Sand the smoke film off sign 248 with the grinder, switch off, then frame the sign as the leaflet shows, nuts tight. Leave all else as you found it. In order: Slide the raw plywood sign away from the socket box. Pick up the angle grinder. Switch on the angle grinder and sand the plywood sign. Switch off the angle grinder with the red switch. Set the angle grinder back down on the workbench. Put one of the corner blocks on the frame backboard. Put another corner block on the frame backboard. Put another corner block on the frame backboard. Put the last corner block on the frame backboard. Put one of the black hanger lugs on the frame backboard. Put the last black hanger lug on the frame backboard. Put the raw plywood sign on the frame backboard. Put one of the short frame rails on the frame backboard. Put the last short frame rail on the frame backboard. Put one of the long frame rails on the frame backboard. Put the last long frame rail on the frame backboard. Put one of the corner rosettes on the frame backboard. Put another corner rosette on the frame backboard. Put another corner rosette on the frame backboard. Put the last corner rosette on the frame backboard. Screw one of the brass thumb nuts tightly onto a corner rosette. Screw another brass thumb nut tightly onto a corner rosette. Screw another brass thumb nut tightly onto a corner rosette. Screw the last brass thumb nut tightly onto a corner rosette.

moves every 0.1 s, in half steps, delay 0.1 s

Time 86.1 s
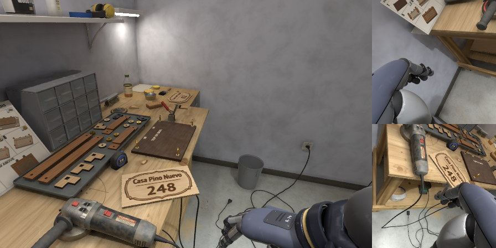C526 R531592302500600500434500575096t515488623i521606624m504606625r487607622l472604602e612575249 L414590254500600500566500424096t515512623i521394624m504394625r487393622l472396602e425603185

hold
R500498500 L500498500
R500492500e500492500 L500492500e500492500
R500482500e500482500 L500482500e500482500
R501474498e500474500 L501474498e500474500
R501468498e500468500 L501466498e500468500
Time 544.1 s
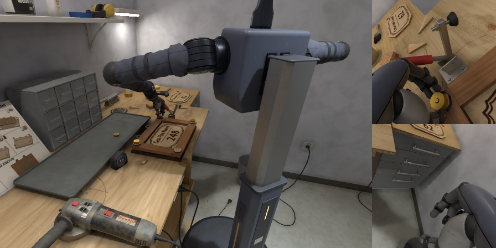C526 R618607586500600500440500580017t515524625i515569626m506544574r491540566l479539560e686527516 L465630540500600499469499405026t515474624i523431626m505434625r490457556l478458551e434549449

L498500499500436500500t500505501i500496500m501494501r500501505l500501504
L497500501502426501500r500501503l500501503
L499500502501420503500r500503504l500499504
L499500502499420502500r500502504l501501504
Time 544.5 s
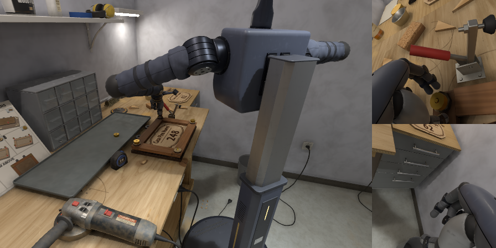C526 R618606586500600500440500580017t515524625i515569626m506544574r491540566l479539560e686527516 L465630540501600500521500402039t515481625i523426626m506427625r490458561l478460555e437560444

L500500500499432502500l501501504
L500500500499464502500r500500502
L500502500499490502500r500500502
L500500500500498500500
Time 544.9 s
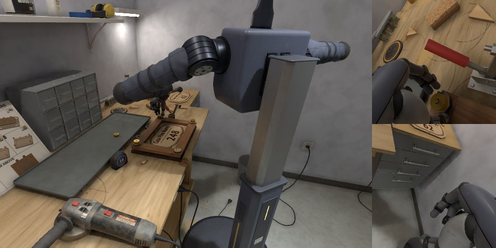C526 R618607586500600500440500580017t515524625i515569626m506544574r491540566l479539560e686527516 L465630540500600500557500417039t515481625i523426626m506427626r490460565l479461559e442567448

L501500498
hold
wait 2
L500502500
hold
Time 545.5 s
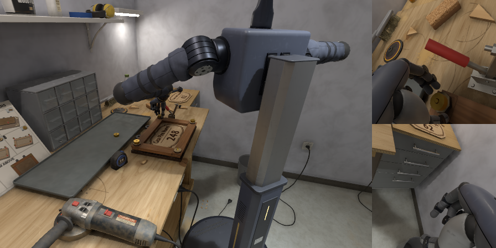C526 R618607586500600500440500580017t515524625i515569626m506544574r491540566l479539560e686527516 L465630540500600500557500418039t515481625i523426626m506427626r490460566l479461559e442567448

hold
hold
L500500500t500491500i501507500m500507500
Lt500486500i501512500m500512500
Lt500486500i500513500m500513500
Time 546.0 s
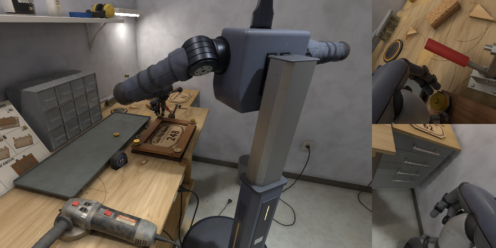C526 R618607586500600500440500580017t515524625i515569626m506544574r491540566l479539560e686527516 L465630540500600500557500418031t515476625i524429626m506430626r490460566l479461559e442567448

Lt500497499i500502499m500501499
L500502500t501488496i499502499m500504497r500499498l500500499
Lt502476490i498507496m499510494r500500497l501500497
Lt503468486i498513495m499515493
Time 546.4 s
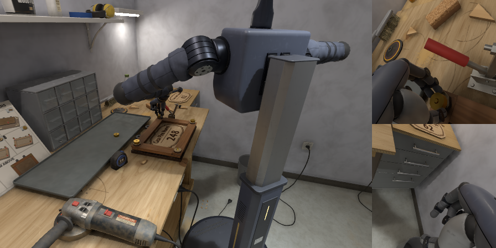C526 R618607586500600500440500580017t515524625i515569626m506544574r491540566l479539560e686527516 L465630540500600500557500418022t515471625i524436625m506433625r490460565l479461559e442568448

Lt503469487m499516493r500500497
L497500501i498513496m500518493r500500497l501500497
hold
Li498512496r500500497
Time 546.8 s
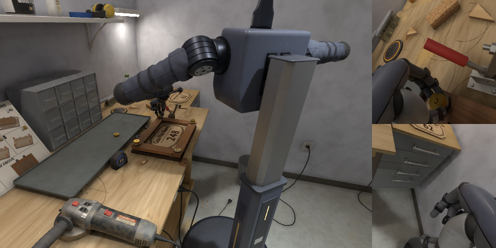C526 R618607586500600500440500580017t515524625i515569626m506544574r491540566l479539560e686527516 L465630540500600500557500418020t515470624i523437625m506433625r490460561l479461555e442568448

Lt503469487r500499497l500500498
hold
L497500501498514499500
L497500501498546499500r500499498l500499499
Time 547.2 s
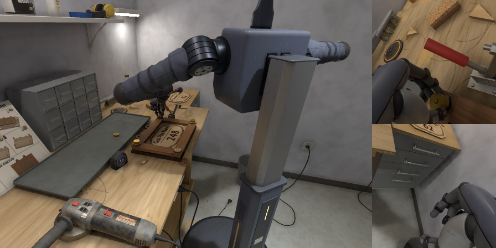C526 R618607586500600500440500580017t515524625i515569626m506544574r491540566l479539560e686527516 L465630540500600500556500417020t516470624i523437625m506434625r490460559l479461553e442568448

L500500500501572498500e473460476
L500500500501582498500t499469487m500512495l500499499
L500500500499580497500i499514495r499499499l500499499
L502500501501570498500e481450510
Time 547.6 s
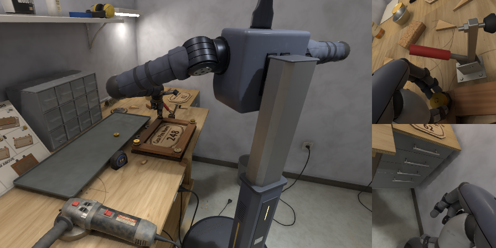C526 R618606586500600500440500580017t515524625i515569626m506544574r491540566l479539560e686527516 L465630540500600499506499400018t519470624i523436625m506437624r490459557l479460552e438560444

L502500501501562498500t496470487r500499499l500499499
L500500500500558500500
L500500500500558500500
L500500500500558500500
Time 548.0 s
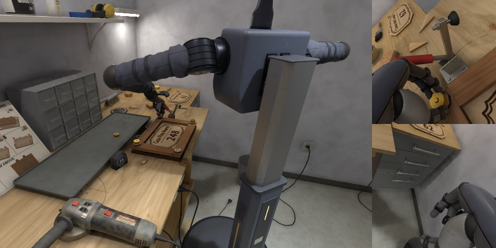C526 R618607586500600500440500580017t515524625i515569626m506544574r491540566l479539560e686527515 L465631540500600499461499408017t519470624i525437625m506437624r490458556l478459551e435552447

L502500501501544498500t494470488i497513496r499499500
hold
L502500501500506500500
Lt492470487i498514495m500511495
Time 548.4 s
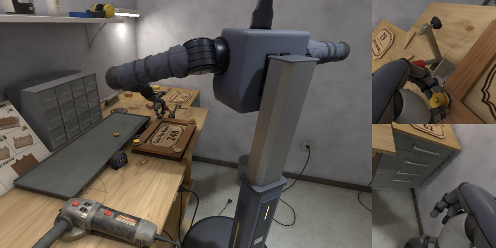C526 R618606586500600500440500580017t515524625i515569626m506544574r491540566l479539560e686527515 L465631540500600500440500420017t520469624i523436625m506437624r490457556l478459551e436553450

L502500501t494472488m500510495
Lt495486496i499507498m500505498
L502500501500500500500t501500500i500499500m501500500
L500500500500484500500t500502500i500498500m500498500
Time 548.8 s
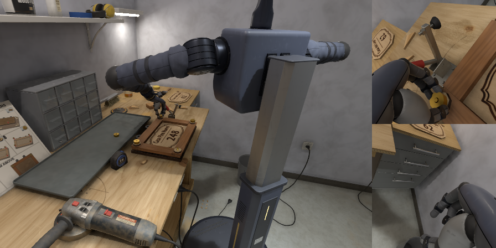C526 R618607586500600500440500580017t515524625i515569626m506544574r491540566l479539560e686527515 L465630540500600500440500420018t520470624i523436625m506437624r490457556l478459551e436553450

L500500500500460500500t500502499i500497500m500497500
L501500498500446500500t500503499i500496500m500496500e496500482
L503500499500442500500t498509500i500491500m500491500r500501502l500501502e504530472
L503502499500440500500t497508500i500494500r500503504l500501503e512552470
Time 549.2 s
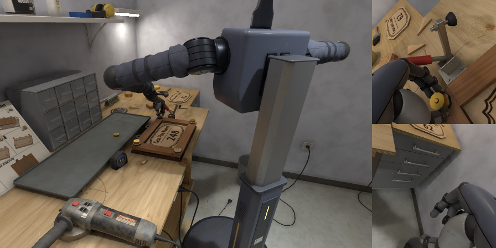C526 R618607586500600500440500580017t515524625i515569626m506544574r491540566l479539560e686527515 L465630540500600500467500406026t520474624i523432625m506433625r490457556l478459551e435552447

L498500499499434502500t496505501m500495501r500502506l501503504
L497498501499428502500r500501505l501501505
L497498503502444501500t498500500r500500504
Lr500499503l500500503
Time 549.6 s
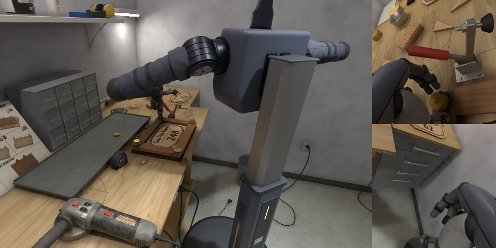C526 R618607586500600500440500580017t515524625i515569626m506544574r491540566l479539560e686527515 L465630540501600500520500402038t516480625i523427625m506427626r490460563l478461557e439564443

Lt499500500r500500502
Lm500499500r500500502l500500502
hold
L500500500500498500500l501500501
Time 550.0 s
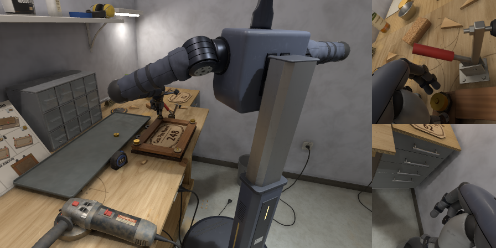C526 R618607586500600500440500580017t515524625i515569626m506544574r491540566l479539560e686527515 L465630540500600500521500402039t516480625i523427625m506426626r490459565l478461559e439564443

Lt499494500i500504501m500506500
L503500499t499487500i500511501m500513500
L503502499t500487500i500511500m500513500
Lt500493500m500506500
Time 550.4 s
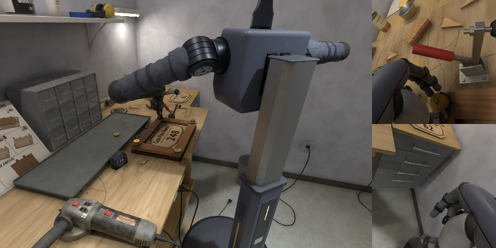C526 R618607586500600500440500580017t515524625i515569626m506544574r491540566l479539560e686527516 L465630540500600500522500403025t515473625i524433626m506433626r490459566l479461559e439564443

Lt501492497i500501499m500504497r500500499l500500499
Lt503480492i499506497m500510494r500500497l500500498
Lt504469487i498512495m499516492l501500497
Lm499517492r500500497
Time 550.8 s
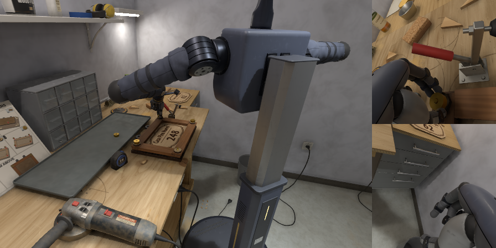C526 R618607586500600500440500580017t515524625i515569626m506544574r491540566l479539560e686527516 L465631540500600500522500402022t515472624i524436625m506433626r490459564l479461558e439564443

Lt504469488i498514495m499518492r500500497l501499497
hold
Lr500500497l500500498
Lt506469488r500499497l500500498
hold
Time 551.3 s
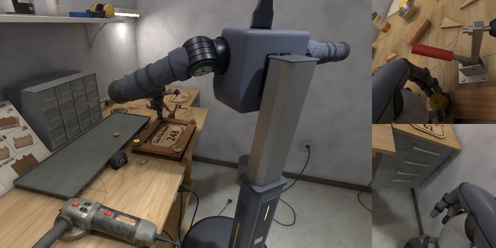C526 R618607586500600500440500580017t515524625i515569626m506544574r491540566l479539560e686527515 L465631540500600501522501402021t513471624i523436625m506433626r490459560l479460554e439564443

L500500500498508499500r500499497l500499498
L500500500498536499500
L500500500498562499500
L503500499498568499500t502477492i499511496m501514494r500499499l500499499e485456514
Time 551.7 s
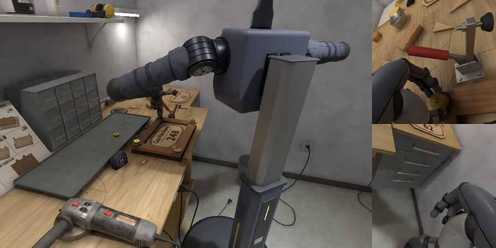C526 R618607586500600500440500580017t515524625i515569626m506544574r491540566l479539560e686527516 L465631540500600500503500400021t517471624i523435625m505434626r490458557l478460552e438562443

L504500499500562500500t499476491i498514496m501514494
L502500501500560500500t497475491m501515494r500499499l500499499
L500500500500562500500t496473489i498513496m500516493
L500498500501556498500t494471488i499514495m500517492
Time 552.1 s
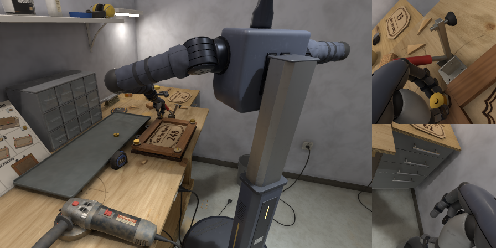C526 R618607586500600500440500580017t515524625i515569626m506544574r491540566l479539560e686527516 L465631540499600500457500410019t522470624i523437625m505434626r490458556l478458551e436555446

L501498498499534497500t491472488
Lt488472488
L503498497
L503498497500502500500t486473488
